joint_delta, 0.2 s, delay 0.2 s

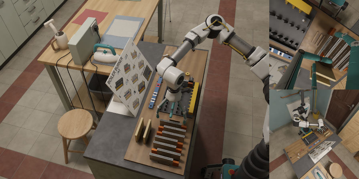R joints -60 147 62 97 -69 76 153, 520 -84 94, -1 -1 -100, 12 99 -1, 133, tips 0 53 154, 72 42 200, -72 42 200. Torso joints 303. Base. Camera 486 730 1202, 19 -64 -74, -98 -20 -7

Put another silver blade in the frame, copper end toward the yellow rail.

R484497514502484499508501t500500500i500500500m500500500 B500500500
